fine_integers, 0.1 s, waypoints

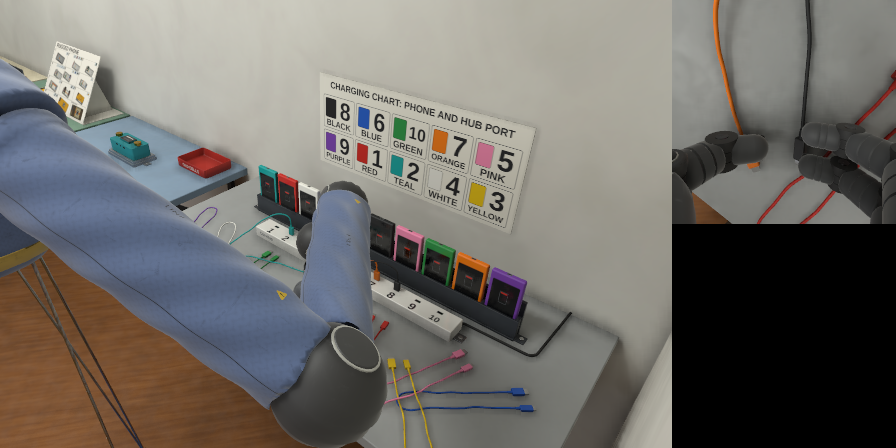R 548 -382 871, 5 -1 -100, 78 -62 5, 26, tips 0 -25 159, 15 24 160, -15 24 160. Base. Camera 39 -950 1661, 58 61 -54, 73 -69 1
54761,-38188,87066,27998,13527,715,2612,0,-2487,15898,1517,2378,16006,-1517,2373,16017,0,0,0

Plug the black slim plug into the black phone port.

54740,-38414,86282,27903,13596,675,2570,0,-2494,15889,1517,2387,15997,-1517,2383,16009,-10,-7,-8
